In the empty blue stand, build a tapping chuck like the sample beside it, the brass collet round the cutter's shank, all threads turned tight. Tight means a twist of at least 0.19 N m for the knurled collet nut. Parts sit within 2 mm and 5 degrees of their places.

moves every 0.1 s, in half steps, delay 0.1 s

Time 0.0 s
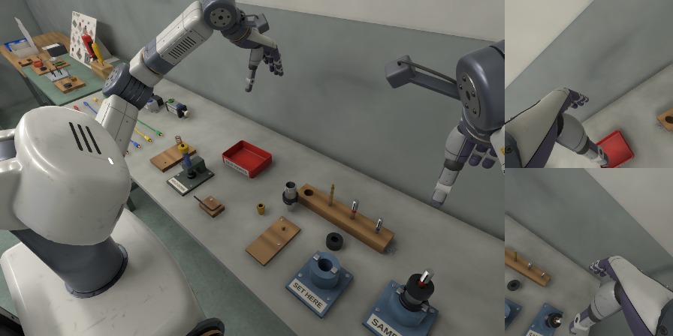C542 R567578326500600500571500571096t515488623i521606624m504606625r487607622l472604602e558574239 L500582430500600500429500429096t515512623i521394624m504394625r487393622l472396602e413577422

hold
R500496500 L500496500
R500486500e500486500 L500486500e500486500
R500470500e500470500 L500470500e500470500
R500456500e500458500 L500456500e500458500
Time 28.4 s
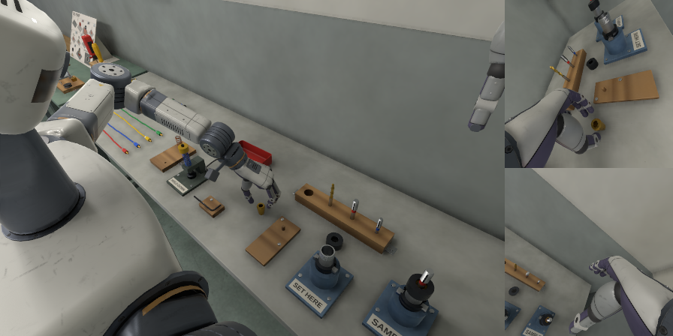C542 R567546326500600500571500571096t515488623i521606624m504606625r487607622l472604602e558543239 L492655387499600500403500526038t515480624i523427625m506427625r490460566l478461560e399577427

L500522500t500493499i500503500m500503499r500500499l501500499
L500514500t500498500i500501500m500501500r500500501l501500500
Lt500494499i500503499m500503499r500500499l501500499
Lt500501500i500501500m500501500r500500501
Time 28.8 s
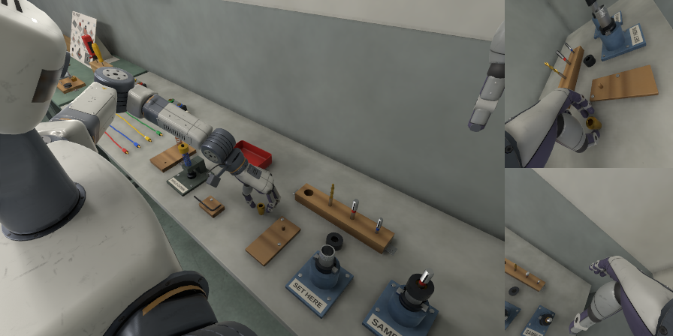C542 R567546326500600500571500571096t515488623i521606624m504606625r487607622l472604602e558543239 L492660387500600500403500526031t515475624i523429625m506429625r490460566l479461559e400580427

Lt500495499i500503499m500503499r500500498l500500499
Lt500498501i500503501m500504501r500500501l500500501
Lt500498501l500500501
Lt500499501i500503501m500504501r500500501
Lt500497500i500505500m500505500
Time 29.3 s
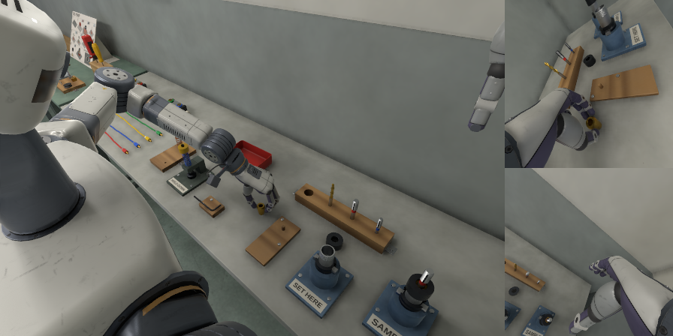C542 R567546326500600500571500571096t515488623i521606624m504606625r487607622l472604602e558543239 L492659387500600500403500526025t515473624i523433626m506433626r490460566l479461560e400580427

Lt500496500i500506500m500506500
Lt500495500i500506500m500506500
Lt499500500i500502500m500501500
Lt500495498i500502498m500502498r500500499l500500499
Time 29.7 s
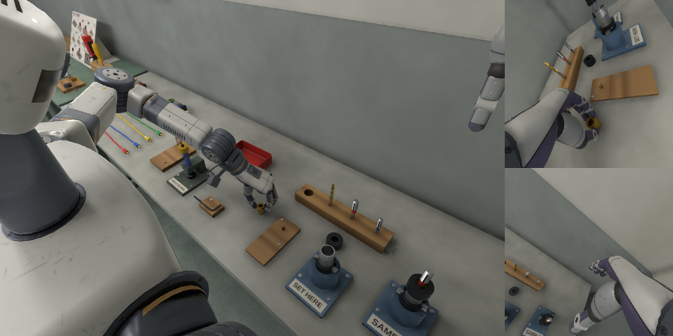C542 R567546326500600500571500571096t515488623i521606624m504606625r487607622l472604602e558543239 L492659387500600500403500526019t515472625i524437626m506438626r490460566l479461560e400580427

Lt501489496i499504498m500504497r500500497l500500497
Lt502486496i499506498m500506497l501500497
Lr500500497
Lr500500497l501499497
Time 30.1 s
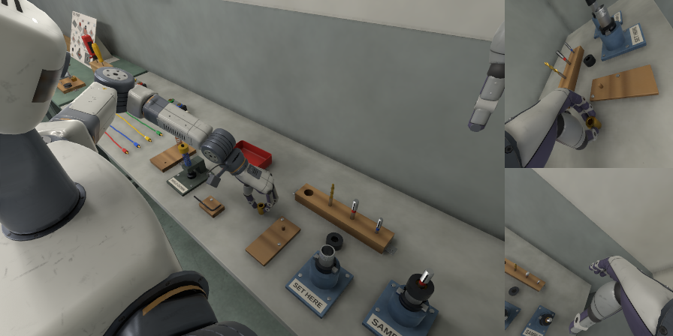C542 R567546326500600500571500571096t515488623i521606624m504606625r487607622l472604602e558543239 L492659387500600500403500526017t516470624i523437625m506438625r490460563l479461557e400580427

hold
Lt500489497r500500497
Lr500500497l500500498
L502488498
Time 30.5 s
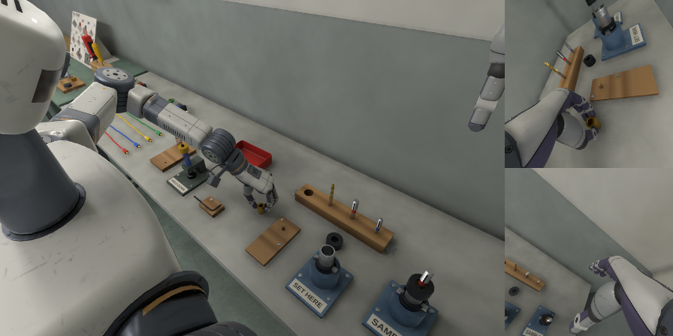C542 R567546326500600500571500571096t515488623i521606624m504606625r487607622l472604602e558543239 L492659387500600500403500526017t515470624i524437625m506438625r490460560l479460554e400580427

L503468495r500499497l500500498
L513450481
L529440458e535470503
L543440437t501489497r500499499l500499499
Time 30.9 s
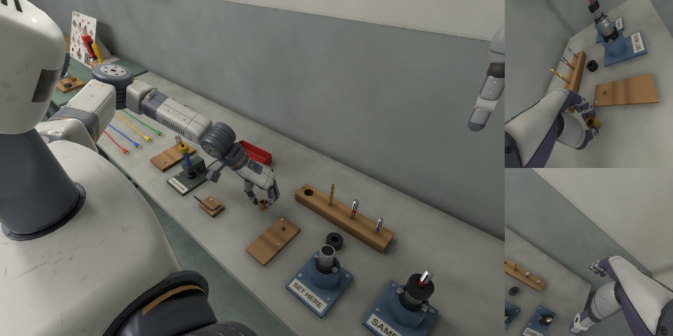C542 R567546326500600500571500571096t515488623i521606624m504606625r487607622l472604602e558543239 L495651383500600500403500526017t515470624i524437625m506438625r490459557l479460552e403576427

L551446427
L554450420
L555450418r499499499l500499499
L555452418e596480479
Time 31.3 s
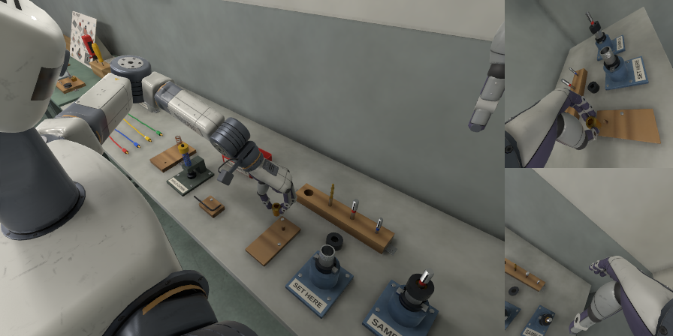C542 R567546326500600500571500571096t515488623i521606624m504606625r487607622l472604602e558543239 L505640367499600500403499526017t515470624i524437625m506438625r490458557l478459551e420573426

L554452420e593474474
L554452420e593474466
L555452418e592474460
L554454420500500498500e587472455
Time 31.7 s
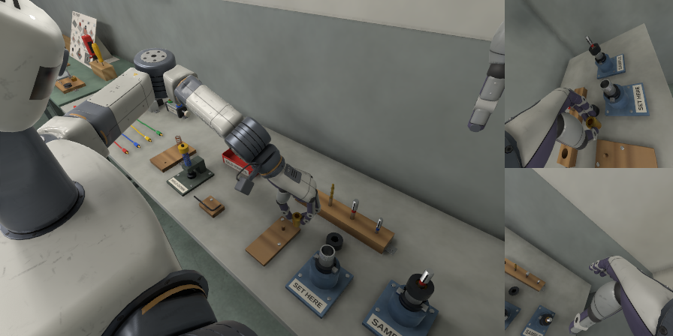C542 R567546326500600500571500571096t515488623i521606624m504606625r487607622l472604602e558543239 L515631353499600500403499526017t515470624i524437625m506438625r490458556l478458551e435569421

L549460427
L541470437
L535486448
L525502463
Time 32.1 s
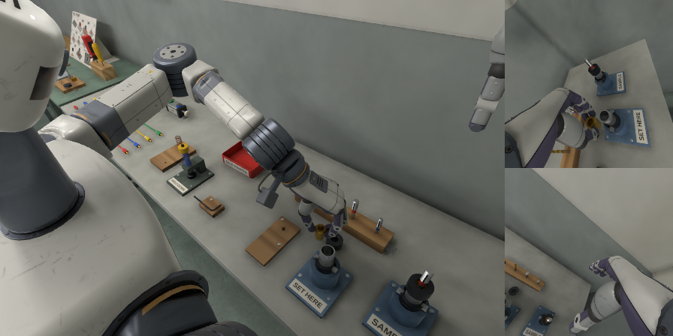C542 R567546326500600500571500571096t515488623i521606624m504606625r487607622l472604602e558543239 L526624337500600500403500526017t515470624i524437625m506438625r490458556l478458551e453564410

L514516479
L504518491
L500510500
L500502500
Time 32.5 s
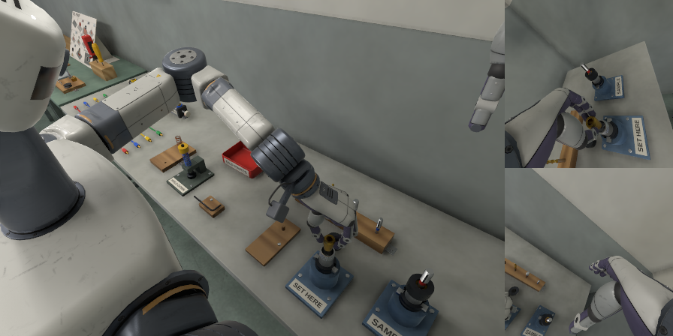C542 R567546326500600500571500571096t515488623i521606624m504606625r487607622l472604602e558543239 L528626334500600500403500526017t515470624i524437625m506438625r490458556l478458551e456566408

L500500500
hold
L500502500
L500514502
L502526502
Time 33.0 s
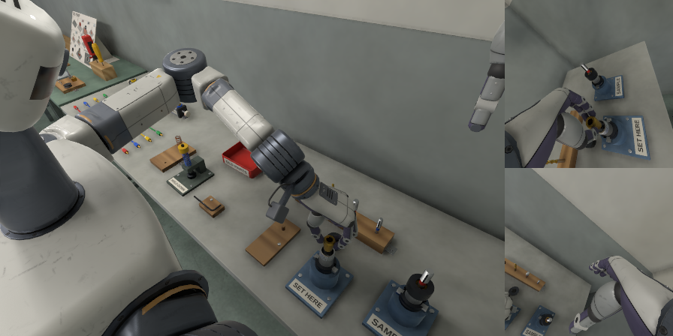C542 R567546326500600500571500571096t515488623i521606624m504606625r487607622l472604602e558543239 L528627334500600500403500526017t515470624i524437625m506438625r490458556l478458551e456566408

L502528502e500512502
L500522500
L500520500
L500518500
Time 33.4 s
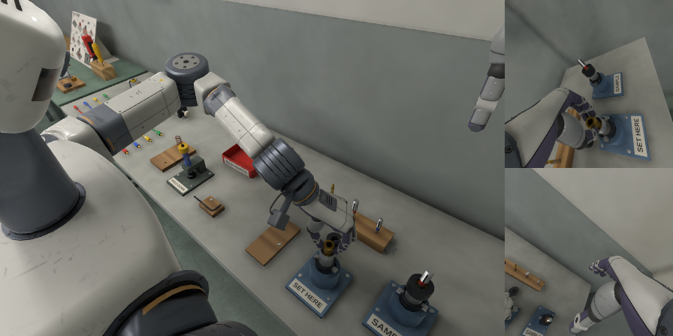C542 R567546326500600500571500571096t515488623i521606624m504606625r487607622l472604602e558543239 L528633334500600500403500526017t515470624i524437625m506438625r490458556l478458551e457570408

L500510500
hold
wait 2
Lt501491498i499505499m500504499r500499500
L500500500t500497500i500502500m500501500r500499500
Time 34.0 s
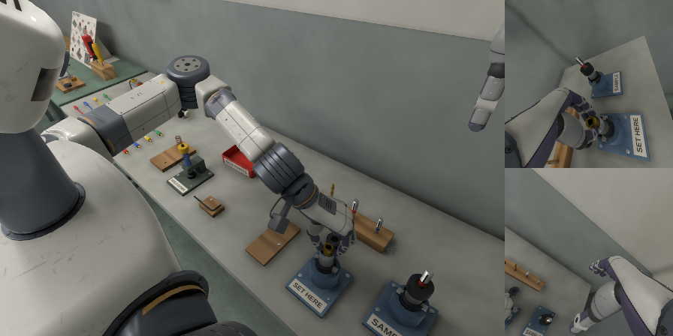C542 R567546326500600500571500571096t515488623i521606624m504606625r487607622l472604602e558543239 L528634334500600500403500526017t515470624i524437625m506438625r490458556l478458551e457571408

Lt500501500i500499500m500499500r500501500
L500500500t500503500i500497500m500497500r500501500
Lt500504500i500494500m500494500
Lt500505500i500494500m500493500r500501504l500502504
